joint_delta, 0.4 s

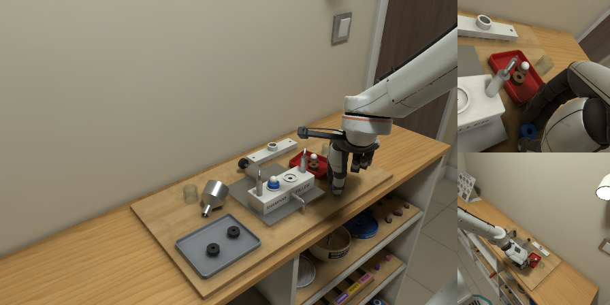R joints 6 -3 140 -71 33 88, 494 -123 37, 0 -1 -100, 65 -76 1, 20, tips 21 44 176, 34 86 178, 9 86 177, -14 57 92, -30 56 83. Torso joints 504. Base. Camera 63 507 577, 70 -49 -52, -59 -81 -4

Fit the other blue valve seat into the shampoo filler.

R499490497518508475485t500508498i499496499m500497499r499500493l501501494
